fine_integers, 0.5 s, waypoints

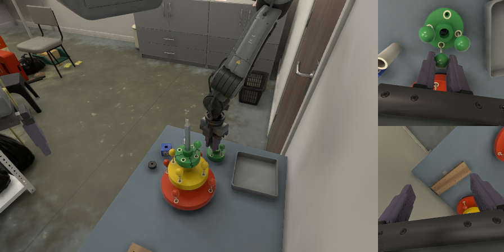R 376 -380 1149, 0 0 -100, 0 100 0, 94. L 356 133 831, 0 0 -100, 99 15 0, 22. Base. Camera 744 -276 1429, -59 45 -67, 61 79 -1
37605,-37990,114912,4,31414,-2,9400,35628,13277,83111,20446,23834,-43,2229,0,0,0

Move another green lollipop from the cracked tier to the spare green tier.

37594,-37993,114901,6,31417,1,9400,35660,13294,81993,20427,23828,-50,1638,-26,0,2
